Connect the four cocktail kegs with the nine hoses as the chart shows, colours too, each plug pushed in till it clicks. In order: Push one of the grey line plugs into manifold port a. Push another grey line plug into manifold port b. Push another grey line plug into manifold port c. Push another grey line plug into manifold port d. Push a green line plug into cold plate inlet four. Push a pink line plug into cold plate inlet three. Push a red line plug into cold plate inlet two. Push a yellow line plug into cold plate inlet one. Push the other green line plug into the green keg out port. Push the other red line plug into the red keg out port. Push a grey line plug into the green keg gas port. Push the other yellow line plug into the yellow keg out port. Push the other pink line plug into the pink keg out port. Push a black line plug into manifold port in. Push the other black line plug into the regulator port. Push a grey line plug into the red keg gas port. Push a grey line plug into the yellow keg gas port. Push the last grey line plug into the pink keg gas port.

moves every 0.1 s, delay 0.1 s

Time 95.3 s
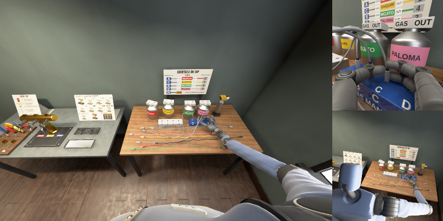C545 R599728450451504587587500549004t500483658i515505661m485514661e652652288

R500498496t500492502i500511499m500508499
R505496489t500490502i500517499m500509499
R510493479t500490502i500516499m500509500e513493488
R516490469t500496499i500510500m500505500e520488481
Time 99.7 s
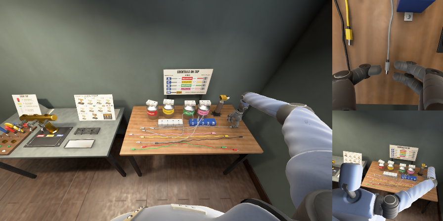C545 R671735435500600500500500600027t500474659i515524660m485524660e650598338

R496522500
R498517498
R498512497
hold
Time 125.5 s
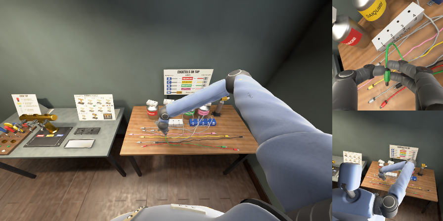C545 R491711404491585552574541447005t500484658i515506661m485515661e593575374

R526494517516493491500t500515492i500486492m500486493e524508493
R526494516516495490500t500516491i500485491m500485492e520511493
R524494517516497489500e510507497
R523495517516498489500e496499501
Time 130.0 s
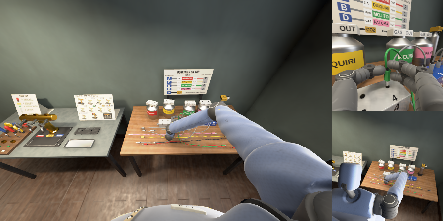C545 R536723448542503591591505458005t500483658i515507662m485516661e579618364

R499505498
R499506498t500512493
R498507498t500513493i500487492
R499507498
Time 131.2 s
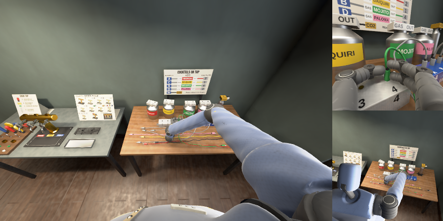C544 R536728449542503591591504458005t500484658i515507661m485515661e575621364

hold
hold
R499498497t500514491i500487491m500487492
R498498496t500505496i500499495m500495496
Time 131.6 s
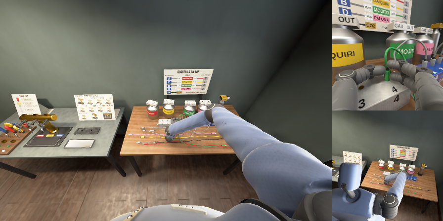C545 R536728448542504591591504458005t500484658i515507661m485515661e575621363

Rt500494501i500511499m500505499
R498498495t500490502i500515499m500509499
R494496487t500490502i500516498m500509499
R490494478t500494500i500511500m500508500
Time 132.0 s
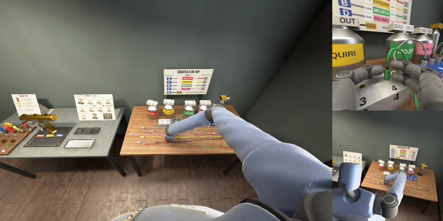C545 R536728446542503591591505458019t500477659i515517660m485521660e576621363

R486492468t500499499i500505500m500502500
R481490461
R478488456500499500500i500499500
R478485454499498502500
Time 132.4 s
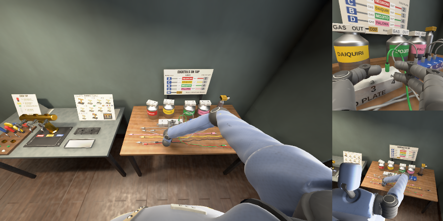C545 R529724432542504591591505458028t500474659i515525660m485525660e582625360

R479476459497496506500
R480469469494493510500
R475472492493491513500
R468481514492492514500
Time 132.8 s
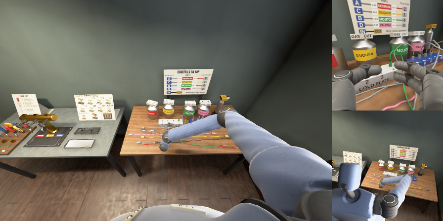C545 R520715417533516593593513465028t500474659i515524660m485524660e593624358

R465491526491493514500
R466497527490494514500
R467498526490496515500
R468498523489497516500e487464514
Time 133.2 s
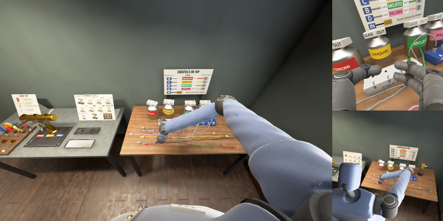C545 R505712428519533592592528471027t500474659i515524660m485524660e588608366

R467498520488498515500e493474510
R467499517487499515500e496484506
R465499514487501515500e496496502
R463499512487503514500e496509498
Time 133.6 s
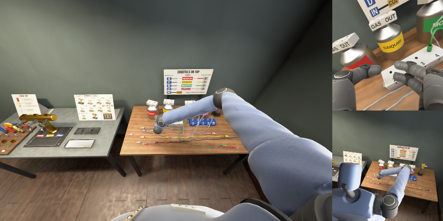C545 R492713436509549586585541467027t500474659i515524660m485524660e583599371

R462501508487504513500
R462500507488505512500
R462500505488507511500
R462500503487508511500
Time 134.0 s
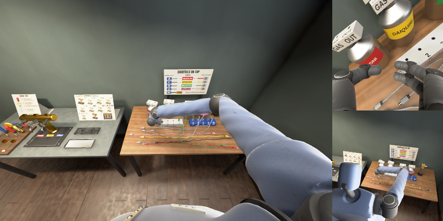C545 R474714440503568573572550451027t500474659i515524660m485524660e580607368

R462501500487509510500
R462501498487510508500
R461502495487511506500
R460501492488512506500
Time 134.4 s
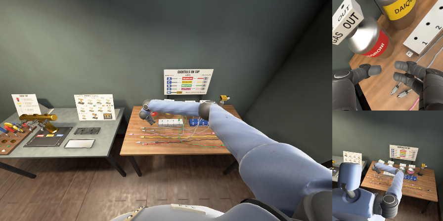C545 R458716440503582558556546431027t500474659i515524660m485524660e566617365

R460501488488512505500
R462501484487512504500
R463502479487512504500
R465501476487512504500
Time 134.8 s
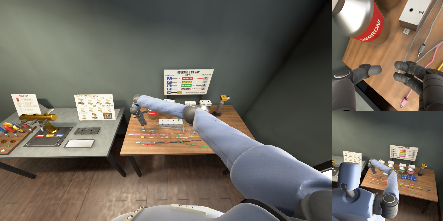C545 R443717435505591542541537416027t500474659i515524660m485524660e543622362

R466501471487513503500
R467503467487513503500
R467506463487512504500
R468510463487511504500
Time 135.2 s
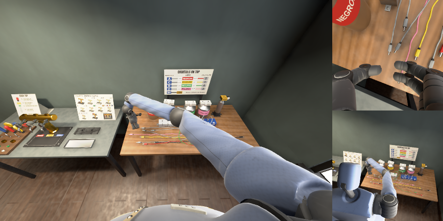C545 R427719421505598520520518404027t500474659i515524660m485524660e523622357

R473518468488510504500
R480525476490509504500
R490527487493506503500
R497523495496504502500
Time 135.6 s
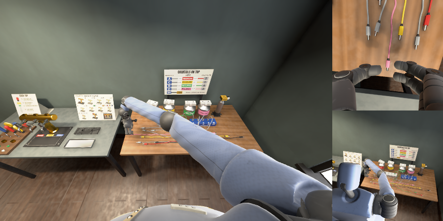C545 R418727409502600504506504400027t500474659i515524660m485524660e509624351

R501513499
hold
hold
hold
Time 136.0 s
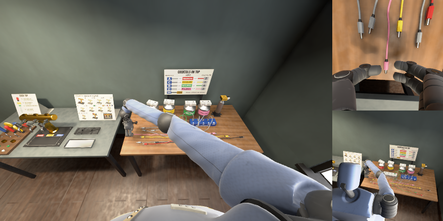C545 R417734408500600500502500400027t500474659i515524660m485524660e506624348

R500498499
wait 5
R501499499
hold
R501498499
hold
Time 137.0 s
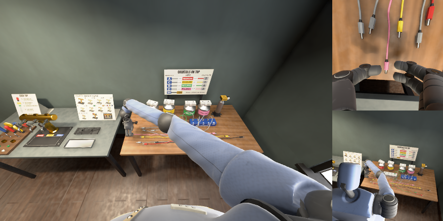C545 R417734408500600500503500400027t500474659i515524660m485524660e506625349

hold
R501509499
R502519500
R502523500
R501522500500500500500
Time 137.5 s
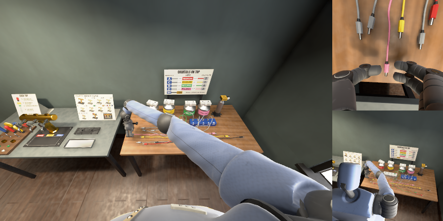C545 R417738408500600500503500400027t500474659i515524660m485524660e505625348

R501518499
R501512499
R500505498
hold
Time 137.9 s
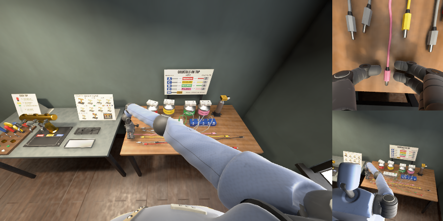C545 R418746409500600499503499400027t500474659i515524660m485524660e500625345

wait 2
Rm500500501
hold
Ri500500501
hold
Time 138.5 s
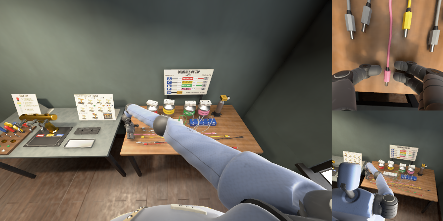C545 R417747409500600500503500400027t500475658i515524660m485524660e500626345

Rt500504500i500496500m500496500
Rt500505500i500495500m500495500
hold
Rt500503500i500495500m500496500
Rt500503500i500495500m500496500
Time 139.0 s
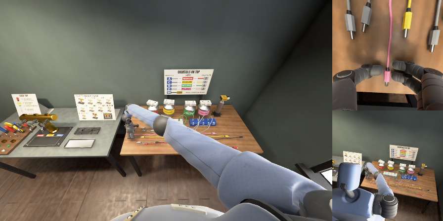C545 R417747409500600500503500400018t500479658i515519660m485520660e500626345

Rm500496500
Rt500503500i500496500m500496500
Rt500503500i500496500m500496500
Rt500498500i500496500m500501500
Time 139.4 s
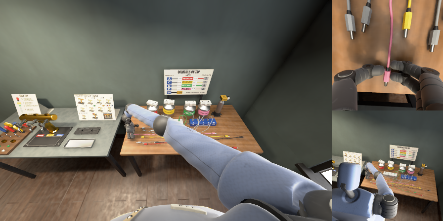C545 R417747409500600500503500400011t500481658i515515660m485516660e500626345

Ri500496500
Ri500495500
hold
Ri500496501m500501501
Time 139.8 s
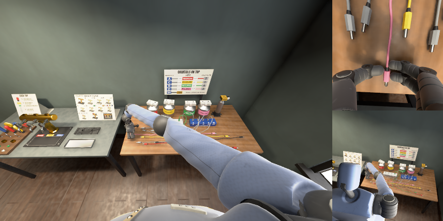C545 R417747409500600500503500400011t500480658i515510660m485517659e500626345

Ri500496501
Ri500495501
Ri500495500
Rt500504499i500498499m500498499
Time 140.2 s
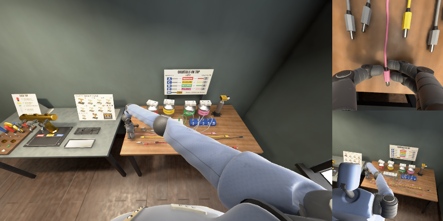C545 R417747409500600500503500400011t500479658i515507660m485517660e500626345

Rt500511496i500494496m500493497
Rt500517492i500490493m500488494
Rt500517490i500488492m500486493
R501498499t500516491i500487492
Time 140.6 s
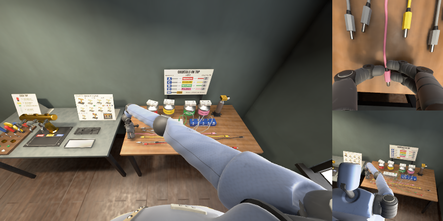C545 R417747409500600500503500400006t500483658i515506659m485517659e500625345

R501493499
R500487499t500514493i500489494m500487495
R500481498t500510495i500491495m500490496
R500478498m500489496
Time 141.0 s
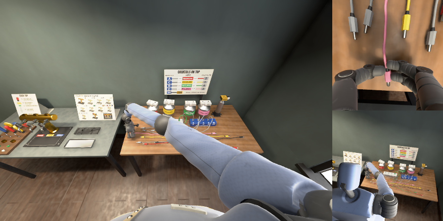C545 R418744409500600500503500400005t500484657i515505659m485517660e502626346

R501485498t500513493i500489494m500487494
Rt500514492i500488493m500487493
Rt500515491i500487492m500485492
R499498499t500515491
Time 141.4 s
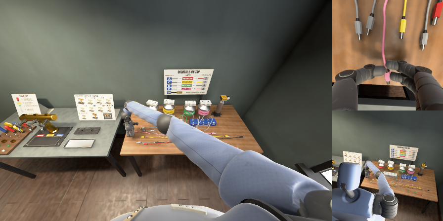C545 R417739409500600500503500400003t500485658i515504659m485516660e505625347

Rt500516491
hold
hold
R501484499503497498500i500487492m500484492
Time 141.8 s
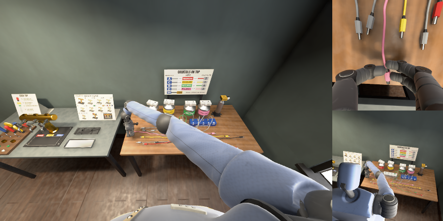C545 R417739409500600500503500400002t500485658i515504660m485516660e504625347

R503469501507494497500
R511464508510491497500
R521468517512489496500
R527475524513489496500
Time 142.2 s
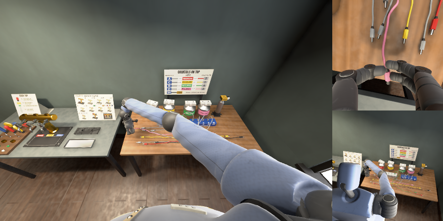C545 R421727412503599512513511401002t500485658i515503660m485516660e513625351

R529482526513488497500
R529487525513488497500e543502512
R528489524514488498500t500514492i500489493m500486493
R528491521514487498500
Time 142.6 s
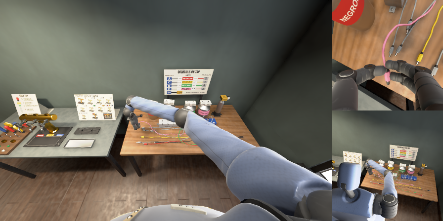C545 R431720422504595530528527408002t500485658i515503660m485516660e530625358

R529490519513487498500t500515491i500488492m500485493
R529491517513487498500t500517490i500486491m500484492
R530492516513487498500
R530492514513487497500
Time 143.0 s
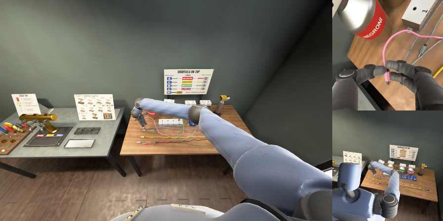C545 R445716433498586551548545425002t500485659i515503660m485515661e552622362

R530492513513487496500
R530492512513488495500
R530492511513489495500
R531492510513489493500t500516490i500487492
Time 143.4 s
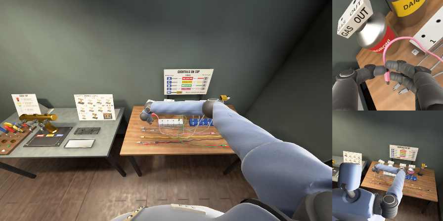C545 R458713440493575566564554445002t500485659i515503660m485515661e571614367

R531493510513490491500
R532493509513492490500t500513492i500489493m500487493
R533492508513494489500t500510494i500492495m500490495
R533492506512496488500t500509495i500493496m500491496
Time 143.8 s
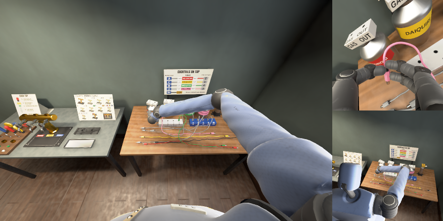C545 R472710445493562578577553465002t500485659i515503660m485515661e581600370

R533493504512498487500
R533493503512500486500m500490495
R533493501511501485500t500511493i500491494m500489494
R534494498510503484500t500513492i500490493m500487494
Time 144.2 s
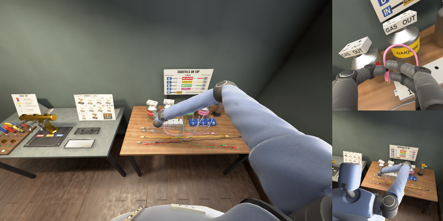C545 R487707447501548588588542477002t500484659i515503661m485515661e582590373

R535495495510506484500t500515491i500489492m500486493
R535496490509508485500t500516490i500487492m500485492
R535498487508509485500t500518489i500486491m500484491
R536503488507510485500
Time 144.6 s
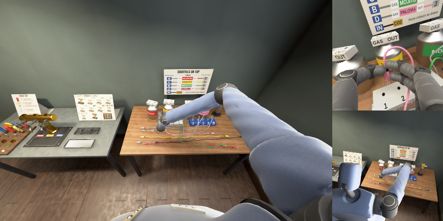C545 R503705445517533593593525474002t500485659i515503661m485515661e584593372

R536510491507512486500
R529522499507512487500m500483491
R521531507506510489500
R511529510503506494500
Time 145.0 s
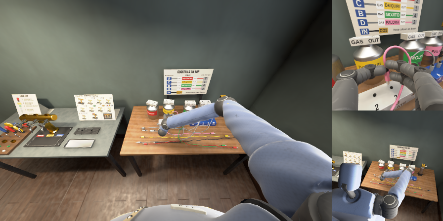C545 R518712444536520591592509461002t500485659i515503661m485515661e587610366

R505523509501503498500
R502511505
R500503500
Rt500516490i500487492m500484492
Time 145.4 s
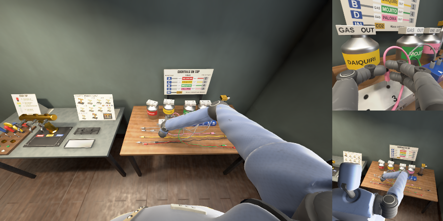C545 R521720447541516590590507458002t500485659i515503661m485515661e580617364

Rt500513492i500490493m500487493
Rt500509494i500493495m500490495
R499499499t500509495
hold
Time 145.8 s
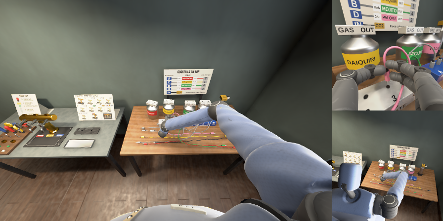C545 R521720448541517590590507458002t500485659i515503661m485515661e580617364

Ri500493495
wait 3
R498499499
hold
hold
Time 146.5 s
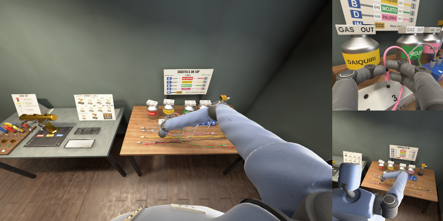C545 R521720448541517590590507458002t500484659i515504661m485515661e579617364

hold
hold
R499501498502500499500
R499504497504500498500
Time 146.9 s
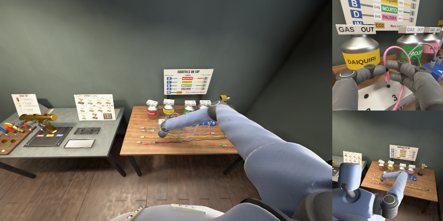C545 R521720448541517590590507458003t500485659i515504661m485515661e579617364

R498505498503500498500
R498504499
R499504499
R500504499
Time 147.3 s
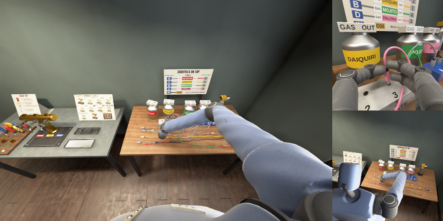C545 R520723447541513590590507458003t500485659i515504661m485515661e576619364

R501503498
R501502498
R501502498t500511494i500491494m500489495
R501504498t500513493i500489493m500488494
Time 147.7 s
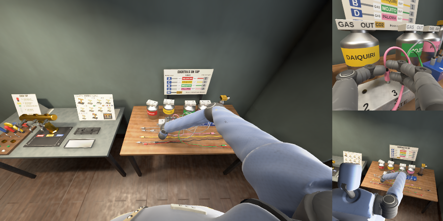C545 R521724447541513590590507458003t500484659i515504661m485515661e575620364

R500507498t500514491i500488492m500487493
R500509498t500516490i500487491m500486492
R500510498t500517489i500486490m500484491
R500511498t500518489
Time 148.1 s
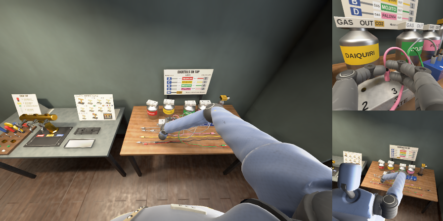C545 R521726448541513590590507458002t500485659i515504661m485515661e574620364

R499509498
Ri500486490
R500503498
R500499497
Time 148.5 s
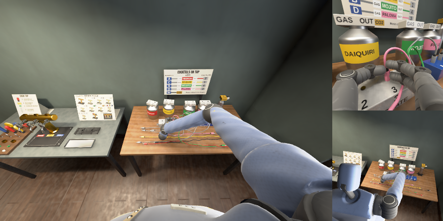C544 R521727448541513590590507458002t500485659i515504661m485515661e573621364

hold
R499499498
hold
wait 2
R500499499500500500500
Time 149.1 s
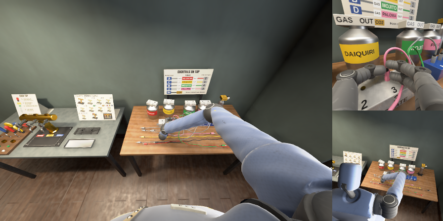C545 R521727447541513590590507458002t500485659i515504661m485515661e573621363

R500501499
R500503499
R500506499
R500509498
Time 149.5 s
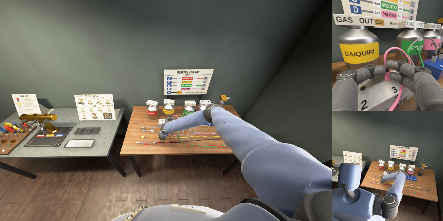C545 R521727448541513590590507458002t500485659i515504661m485515661e573621364

R500512499
R499514499
R500515499
R500514498
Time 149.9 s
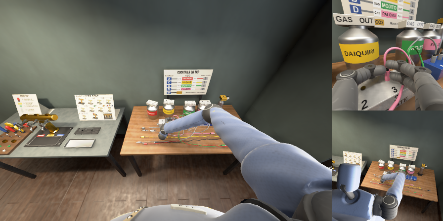C544 R521728449541513590590507457002t500485659i515504661m485515661e572622365

R501508498
R500502498
R500501498
R500501498
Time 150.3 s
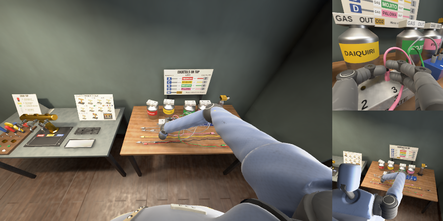C544 R521727448541515590590506458002t500485659i515504661m485515661e573621364

hold
hold
R499501498t500515490i500489491m500486492
R499501497t500505496i500501496m500495496
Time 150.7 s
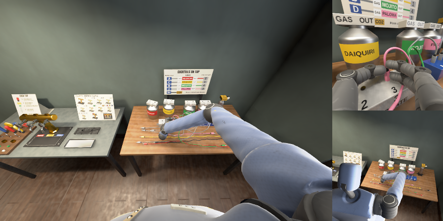C545 R521727448541514590590506458002t500485659i515504661m485515661e574621364

Rt500494498i500515498m500505498
R498501496t500490500i500517499m500509499
R494498488t500489501i500518500m500511500
R490494477t500492501i500511501m500511501
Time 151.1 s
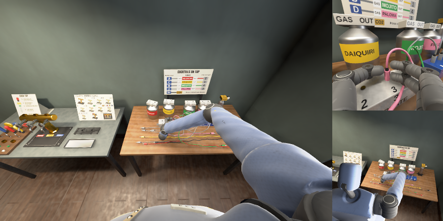C545 R521727447541514590590506458017t500479658i515517659m485518659e573621363

R485489467t500497500i500505500m500508500
R482486461m500502500e511508494
R480484457500500500500t500501500i500499500m500498500
R480484457500498502500
